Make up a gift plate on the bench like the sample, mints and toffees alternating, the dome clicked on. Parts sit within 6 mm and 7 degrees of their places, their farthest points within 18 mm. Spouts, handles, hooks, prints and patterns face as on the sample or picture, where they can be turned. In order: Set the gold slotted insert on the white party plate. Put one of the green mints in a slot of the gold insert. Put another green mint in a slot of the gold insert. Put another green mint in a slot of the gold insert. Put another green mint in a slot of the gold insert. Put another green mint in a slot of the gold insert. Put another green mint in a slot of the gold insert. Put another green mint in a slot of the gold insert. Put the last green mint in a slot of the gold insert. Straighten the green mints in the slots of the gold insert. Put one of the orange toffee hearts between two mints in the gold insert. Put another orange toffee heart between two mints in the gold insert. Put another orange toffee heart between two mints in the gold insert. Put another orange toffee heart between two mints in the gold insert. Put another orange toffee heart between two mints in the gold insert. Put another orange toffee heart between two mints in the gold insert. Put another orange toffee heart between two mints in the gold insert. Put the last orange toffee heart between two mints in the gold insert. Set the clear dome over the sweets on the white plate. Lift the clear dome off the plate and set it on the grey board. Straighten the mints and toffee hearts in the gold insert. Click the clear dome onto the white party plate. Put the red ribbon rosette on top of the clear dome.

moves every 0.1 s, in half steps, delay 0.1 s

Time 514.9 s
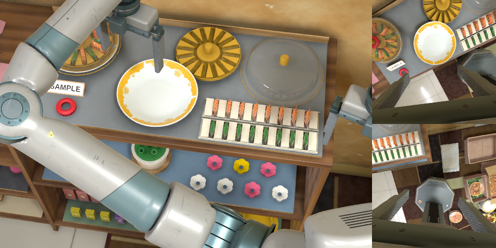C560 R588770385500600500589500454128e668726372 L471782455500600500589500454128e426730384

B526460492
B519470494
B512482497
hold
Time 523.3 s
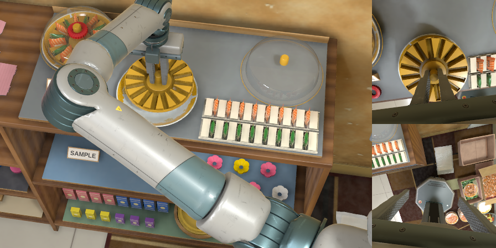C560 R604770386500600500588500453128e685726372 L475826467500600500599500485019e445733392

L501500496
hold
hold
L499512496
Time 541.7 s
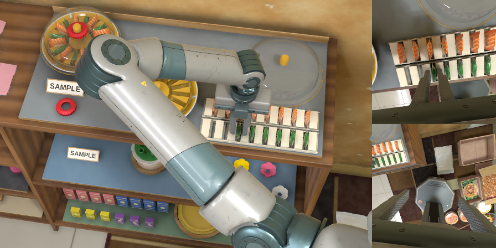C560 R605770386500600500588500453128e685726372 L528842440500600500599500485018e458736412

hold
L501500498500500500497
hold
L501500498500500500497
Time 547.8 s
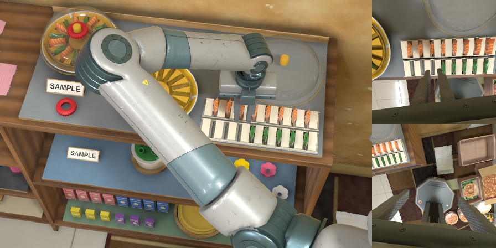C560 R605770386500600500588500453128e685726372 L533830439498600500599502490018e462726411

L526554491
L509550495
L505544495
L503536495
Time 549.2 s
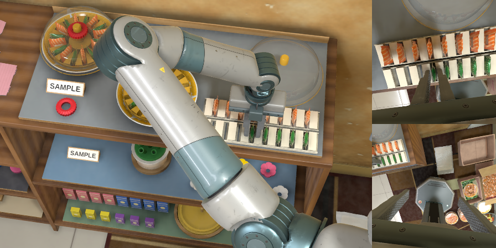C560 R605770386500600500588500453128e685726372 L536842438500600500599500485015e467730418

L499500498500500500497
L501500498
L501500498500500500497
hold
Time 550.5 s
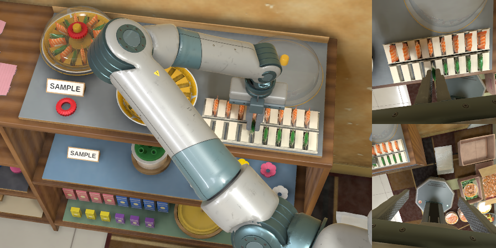C560 R605770386500600500588500453128e685726372 L536832438501600500599499485009e465727415

L448448521501530502500
L412458535500550500500
L386468544500566500500
L376482547500574500500e415580434
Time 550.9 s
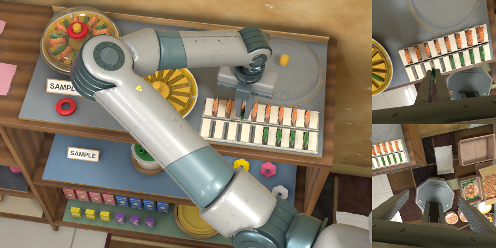C560 R605770386500600500588500453128e685726372 L527823442501600500594500466009e456730407

L374494548501576502500e443538439
L371498551501576504500e461508442
L367500552501578504500e470494446
L359500554501580504500
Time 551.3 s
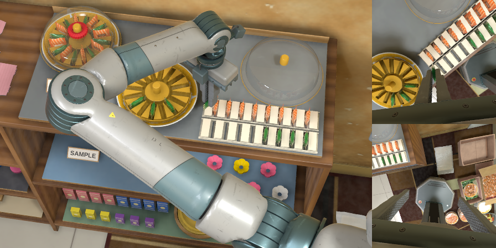C560 R605770386500600500588500453128e685726372 L504821452502600500567499426009e442741394

L355502555503582503500
L354502556503584503500
L354502556503584503500
L357506554501582504500
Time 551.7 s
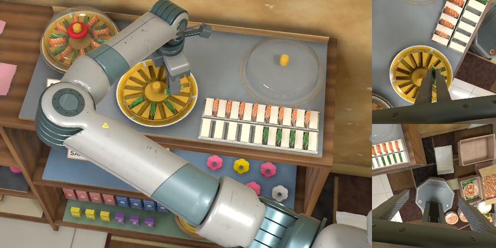C560 R604770386500600500588500453128e685726372 L480822461502600500526499403009e439741387

L369510551501576504500
L397514539501560504500
L428516526503542503500
L460510511503522503500
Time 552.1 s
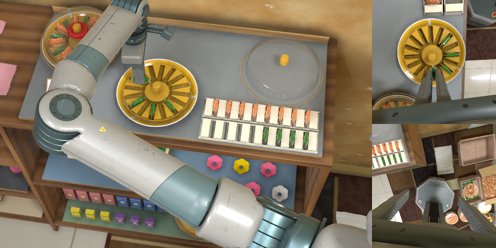C560 R604770386500600500588500453128e685726372 L462824468501600499489499401009e438745387

hold
hold
L498500499
hold
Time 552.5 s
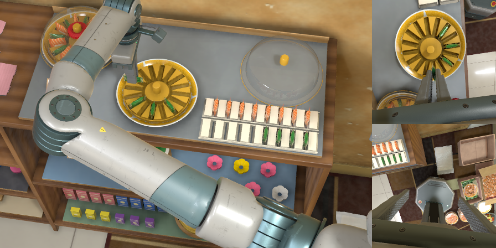C560 R605770386500600500588500453128e685726372 L460824469500600500485500401009e438745387

hold
L499518498
L501542498
L501554498
L501552498
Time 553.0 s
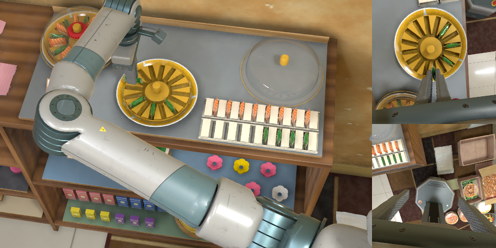C560 R605770386500600500588500453128e685726372 L459828469500600500485500401009e438747388

L499538498
L499526498
L501514498
hold
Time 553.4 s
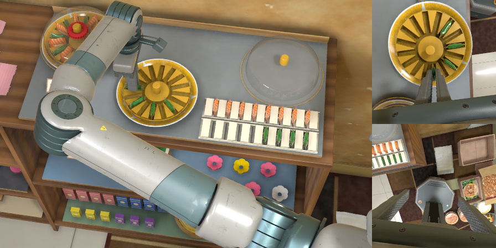C560 R605770386500600500588500453128e685726372 L459834469500600500485500401009e438748389

hold
L499502498500500500509
hold
hold
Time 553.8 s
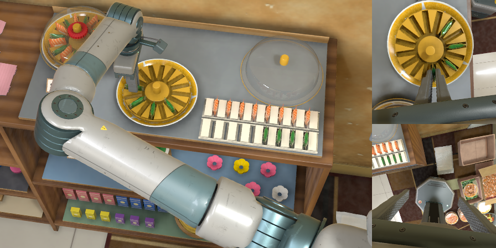C560 R605770386500600500588500453128e685726372 L459835469500600500485500401018e438748389

hold
hold
hold
L501474496
L503450495
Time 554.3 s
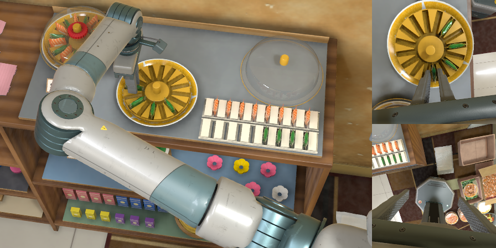C560 R605770386500600500588500453128e685726372 L459834469500600500485500401018e438748389

L516442491500492500500
L539454483500482500500
L576472468500460500500e506478500
L612482454500442500500
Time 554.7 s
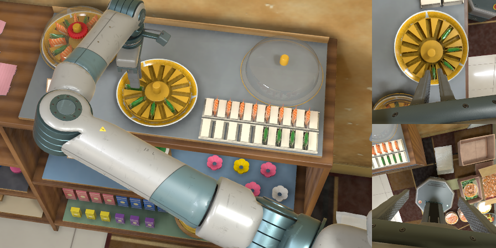C560 R605770386500600500588500453128e685726372 L465826467500600500494500400018e438745387

L640488442500426500500
L653494437500420500500
L656498435499416498500
L654502436499418498500
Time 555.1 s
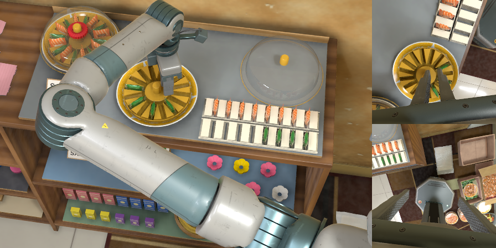C560 R605770386500600500588500453128e685726372 L489824458499600500537501407018e440744390

L632502444499430498500e516544551
L609502453499442498500e518540549
L589502463499452498500e520518542
L585502464499454498500e534464538
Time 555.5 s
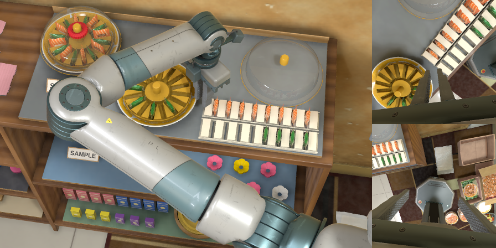C560 R605770386500600500588500453128e685726372 L508825451499600500568501427018e442749398

L597502460499448498500e556412543
L614500454499440498500e583378552
L632510446499432498500e607374564
L642524444501428498500
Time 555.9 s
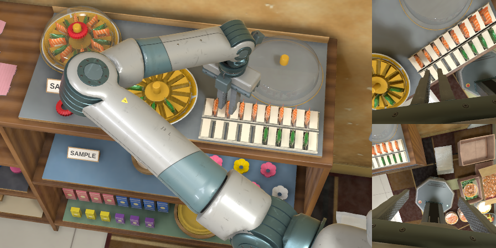C560 R605770386500600500588500453128e685726372 L525825444498600500588502452018e455733407

L629542447501434496500e620426574
L600552457499448496500e596466567
L563558472499468496500
L531556485499484496500
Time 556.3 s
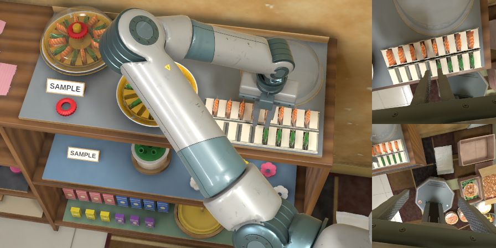C560 R605770386500600500588500453128e685726372 L543832437498600500598501483018e473723419

L511552495
L503544497
L501536498
L501526498
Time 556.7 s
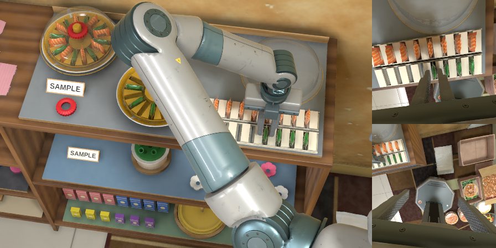C560 R604770386500600500588500453128e685726372 L545839437500600500599500485018e476725422

L501516498
hold
L499504498
hold
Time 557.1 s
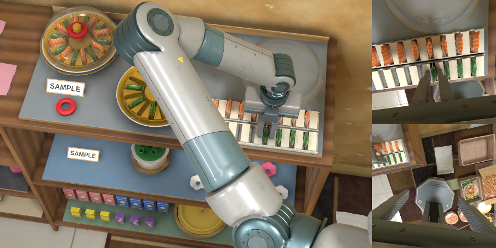C560 R605770386500600500588500453128e685726372 L545842437500600500599500485018e476727424

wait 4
L501502498
hold
hold
hold
L501502498500500500497
hold
L501502498500500500497
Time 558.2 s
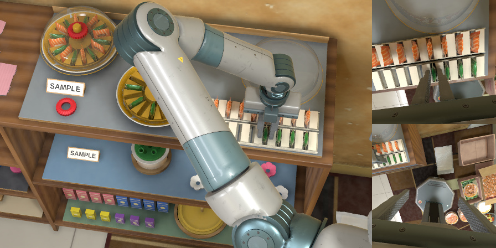C560 R605770386500600500588500453128e685726372 L545842437500600500599500485015e477727424

hold
L501500498502500499497
hold
L499500498500500500497
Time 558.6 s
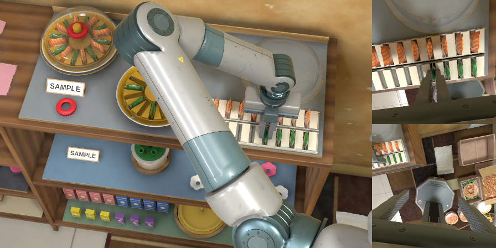C560 R605770386500600500588500453128e685726372 L545842437500600500599500485010e476727424

hold
L499496498
L501476498
L501452498
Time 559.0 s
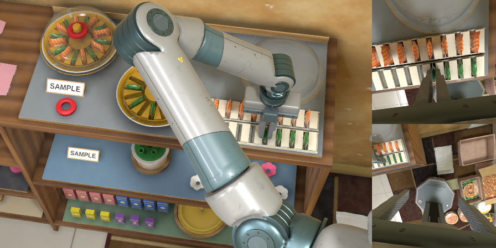C560 R605770386500600500588500453128e685726372 L545842437500600499599500485009e476727423

L501430496
L498422499502498499500
L485430504500486500500
L463442517500470500500
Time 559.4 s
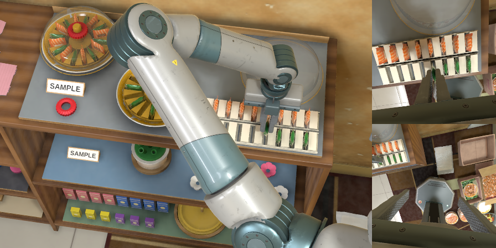C560 R605770386500600500588500453128e685726372 L545832437500600500599500485009e473723419

L427454535501440502500
L394462552501414502500e411530435
L370476563501392502500e408544432
L360488570500384500500e415546434
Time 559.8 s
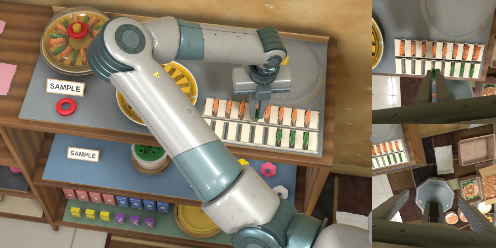C560 R605770386500600500588500453128e685726372 L532822443500600500598500520009e458726407

L354498572501380502500
L354502572501378502500
L356506571501380504500
L363510567501388504500
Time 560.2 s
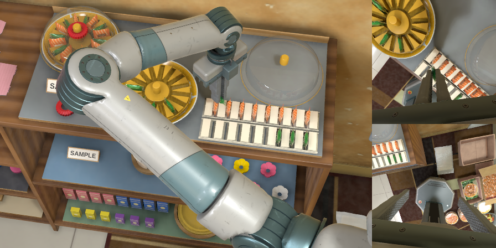C560 R604770386500600500588500453128e685726372 L509822455501600500563499578009e448732398

L388514554501412504500
L421514537501438502500
L457510518501466502500
L481506505
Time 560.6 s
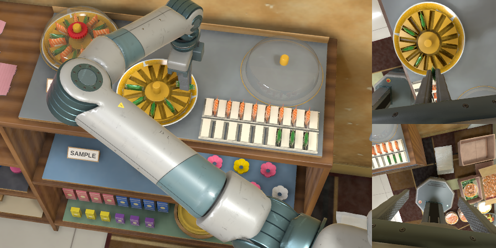C560 R604770386500600500588500453128e685726372 L492824463501600499522500598009e447733396

L494502500
hold
hold
L499526498
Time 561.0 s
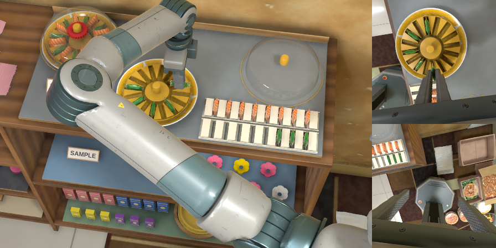C560 R605770386500600500588500453128e685726372 L490824465500600500516500599009e447732395

L499550496502498501500
L501560496
L501550498
L501532498500500500500
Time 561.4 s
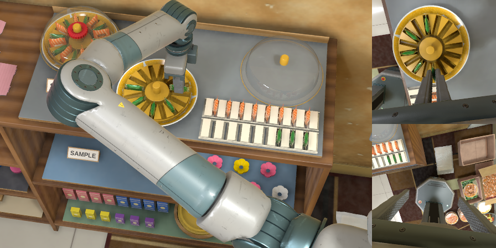C560 R605770386500600500588500453128e685726372 L490831464500600500515500599009e446736397

L501520498
L501512498
hold
hold
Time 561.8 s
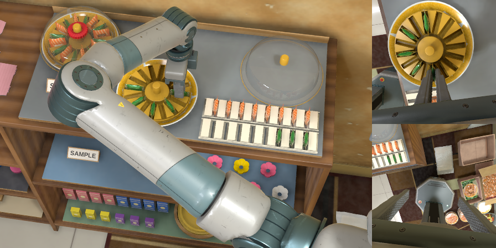C560 R605770386500600500588500453128e685726372 L490835464500600500515500599009e446738398

L499502498500500500509
L499500496
hold
hold
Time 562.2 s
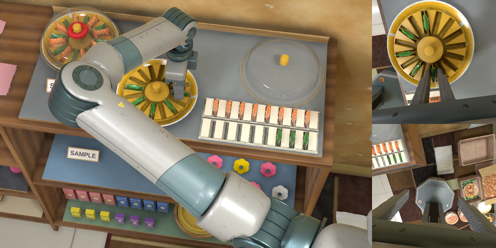C560 R605770386500600500588500453128e685726372 L490835465500600500515500599018e446738398

L501500498
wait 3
L499474498
L503450495502502499500e507466488
L514444490502510499500
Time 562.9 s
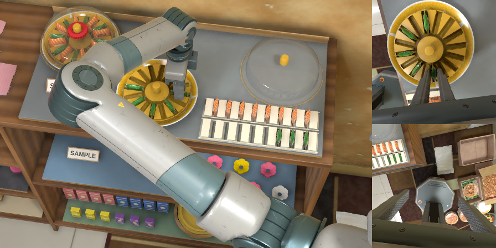C560 R604770386500600500588500453128e685726372 L490834465500600500515500599018e446736397

L532456481500522500500
L567472467500546500500
L597480454500570500500
L623488441500588500500
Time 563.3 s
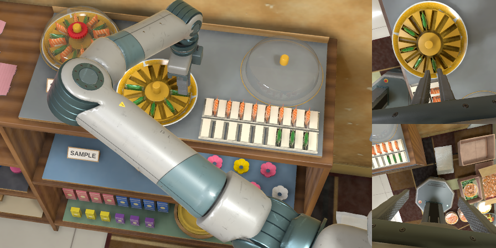C560 R605770386500600500588500453128e685726372 L494826462500600500526500597018e447733397

L633494434500594500500
L637498433500598500500
L639500432500598500500
L641502432498600501500
